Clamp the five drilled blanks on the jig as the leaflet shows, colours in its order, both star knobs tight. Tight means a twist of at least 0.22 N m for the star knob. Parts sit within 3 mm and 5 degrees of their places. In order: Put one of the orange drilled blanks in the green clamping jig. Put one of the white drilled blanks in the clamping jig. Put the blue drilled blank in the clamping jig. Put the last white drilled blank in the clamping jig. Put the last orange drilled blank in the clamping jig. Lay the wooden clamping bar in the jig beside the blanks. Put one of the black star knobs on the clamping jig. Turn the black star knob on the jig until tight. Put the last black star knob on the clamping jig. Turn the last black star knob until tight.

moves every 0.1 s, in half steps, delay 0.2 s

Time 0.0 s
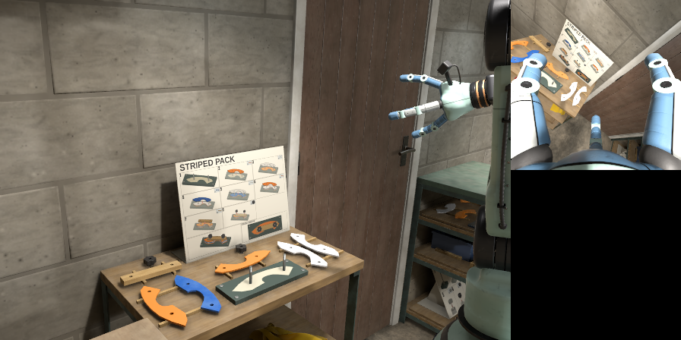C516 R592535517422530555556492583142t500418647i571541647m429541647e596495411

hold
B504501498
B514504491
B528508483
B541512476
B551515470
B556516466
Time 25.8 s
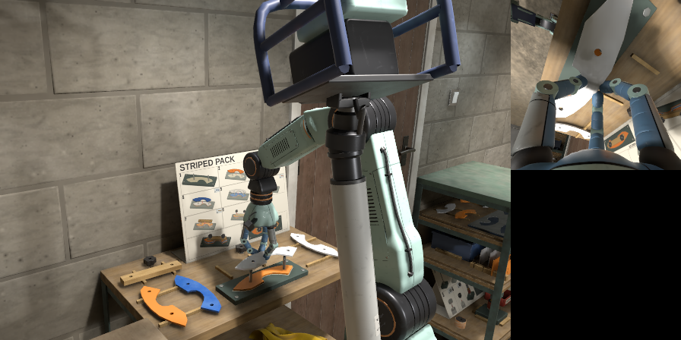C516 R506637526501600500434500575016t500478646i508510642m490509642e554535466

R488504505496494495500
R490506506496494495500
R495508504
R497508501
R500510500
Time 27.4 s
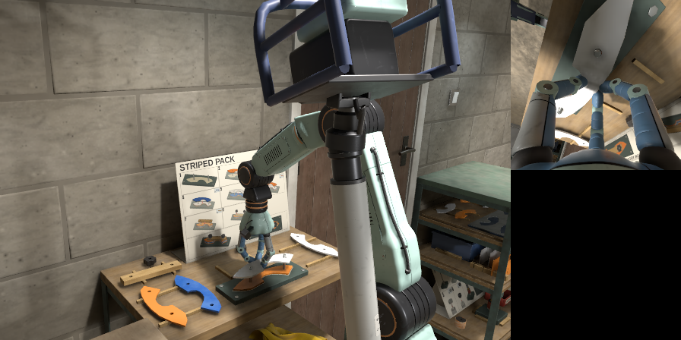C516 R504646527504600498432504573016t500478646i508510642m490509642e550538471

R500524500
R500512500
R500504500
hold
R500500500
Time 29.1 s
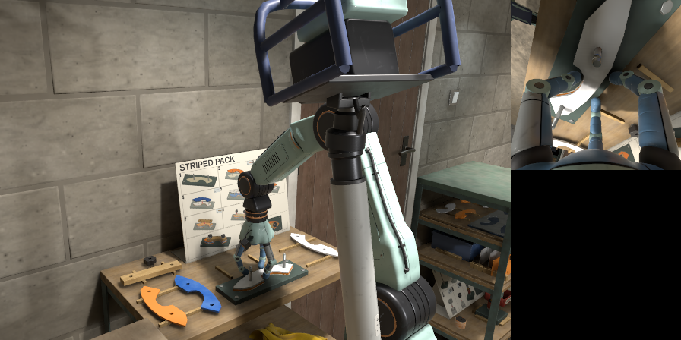C516 R504650527504600498432504573048t500467647i527516647m472516647e548539472

R487424490514520513500i499500500
R477430480520538525500
R468448472524554537500
R464474467524560546500
R459494467518562552500
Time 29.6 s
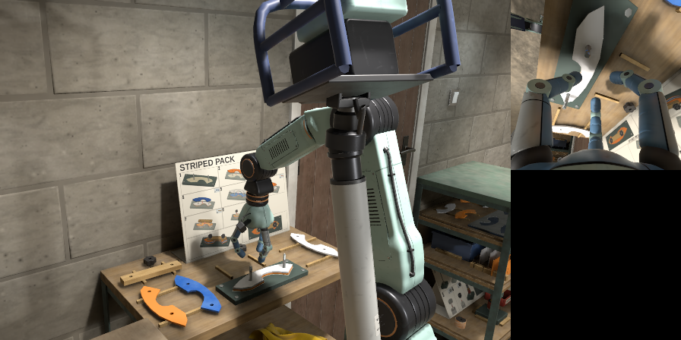C516 R500634524491599511450486585047t500468647i527516647m472516647e560533458

R457506466504560549500
R456516468490558541500
R454526468477560528500
R453534470467560513500
R452536472458562496500
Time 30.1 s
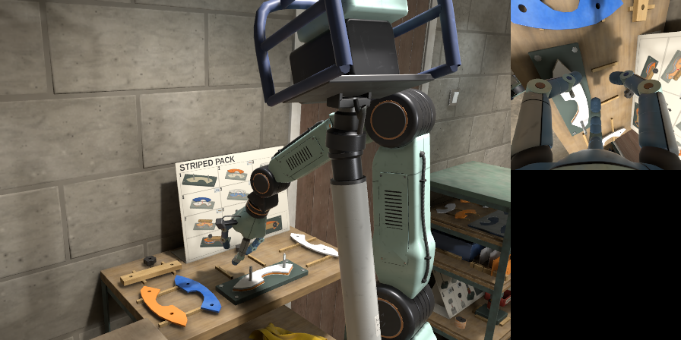C516 R488634515465589530514473595047t500468647i527516647m472516647e567531453

R452536472455562483500
R452534474458562473500i501500500
R454532476463558469500
R465526480475544476500
R479516488487528483500
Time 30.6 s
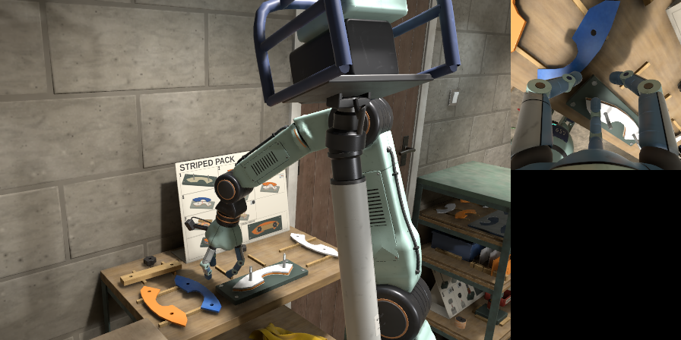C516 R476644507489599509565501576047t500468647i527516647m472516647e545538467

R492506493493514492500
R498502499
hold
R500500500500500500500
hold
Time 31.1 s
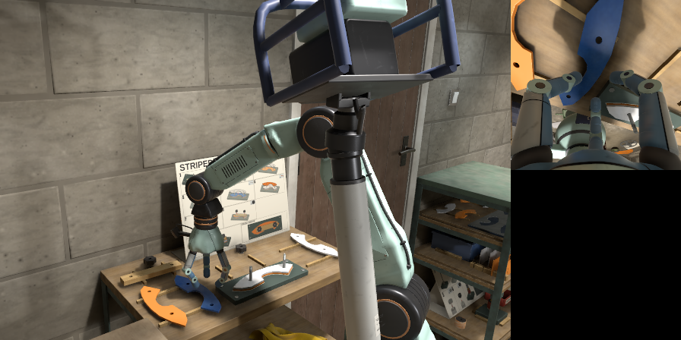C516 R472647505500600500578500562048t500468647i528516647m472516647e539541470

R500502500t500498500i501501500m499501500
R497508498
R493516496
R495524497
R498528499
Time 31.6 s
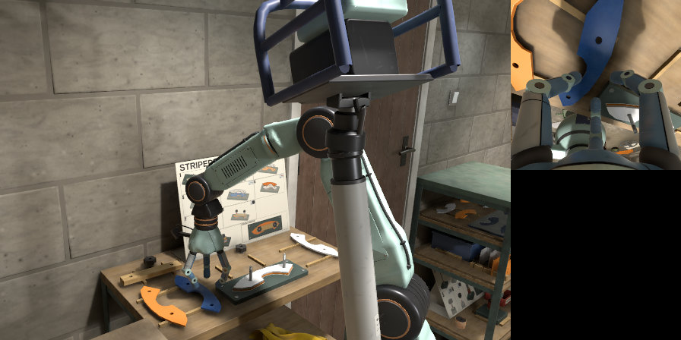C516 R472648504500600500578500562050t500467647i528516647m472516647e538542470

R500526500
R500518500
R500508500
hold
hold
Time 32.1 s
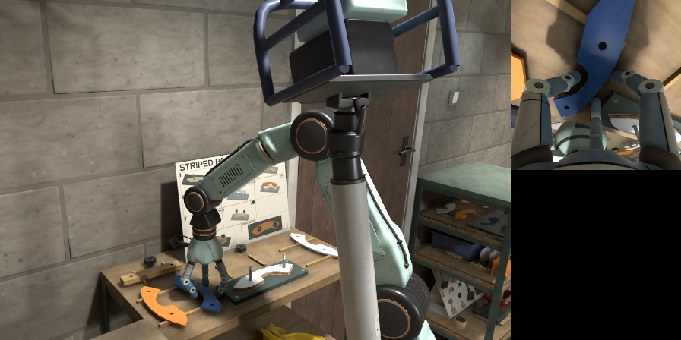C516 R471654504500600500578500562050t500466647i529516647m471516647e535543471

Rt500505500i495497500m505497500
hold
Rt500505500
Rt500505500i495497500m505497500
Rt500505500i495497500m505497500
Rt500505500i495497500m505497500
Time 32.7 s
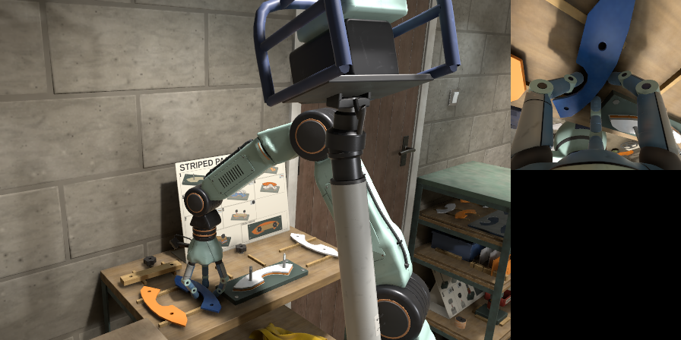C516 R471654504500600500578500562040t500472647i524514647m476514647e535543471

Rt500501500i495497500m505497500
Rt500504498i496497498m504497498
Rt500509496i490494495m510494495
Rt500515494i486491492m514491492
R500494500i487490492
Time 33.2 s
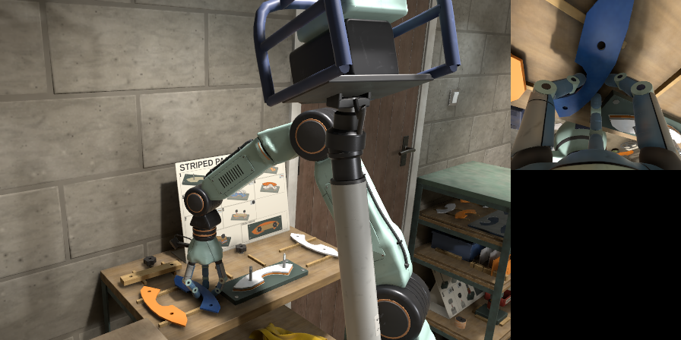C516 R471654504500600500578500562030t500475647i519511647m481511647e535543471

R500480500t500515494i491490494m508490495
R505456503500492500500t500516494i494490496m505491497
R515428511500480500500t500515494i495490496m504490497
R532420521500460500500i495489496
R552430535500436500500
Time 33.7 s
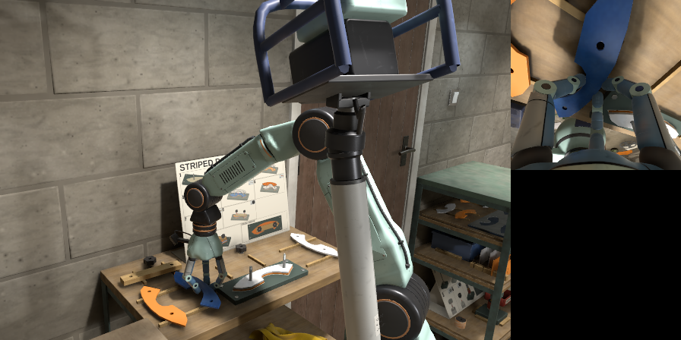C516 R472647505500600500575500566022t500476647i513511644m488510644e540541469

R564452545498418499500i496488496m503489496
R571476546498410499500
R571496546498408499500
R571506549501406498500
R572514547501408498500t500516493i497489496m501489497
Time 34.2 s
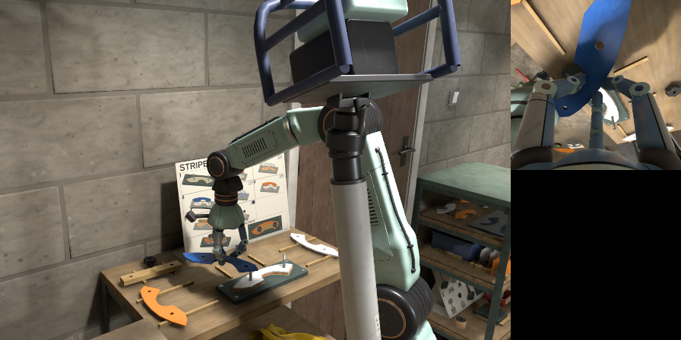C516 R488634515499600500517500599023t500475647i514509644m487509644e551536466

R569516545498412499500
R555514537498426499500
R539512525501448498500t500517493i498489497m500489498
R522506513501470498500
R509502505
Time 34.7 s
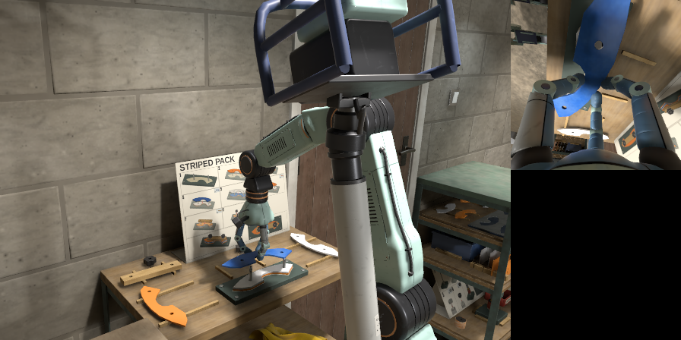C516 R505637526500600500443500582023t500474647i514509644m487509644e554535466

hold
hold
hold
R496500502500500496500
R494502503
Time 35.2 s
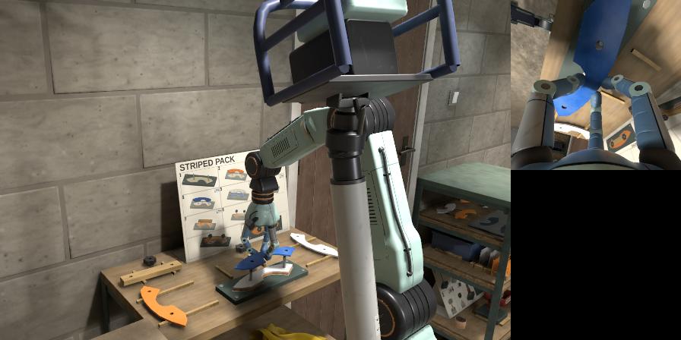C516 R507637528500600500436500577023t500474647i514509644m486509645e554535466

R495504501499498497500
R497506501499498497500
R499508502
R500510500
R500510500
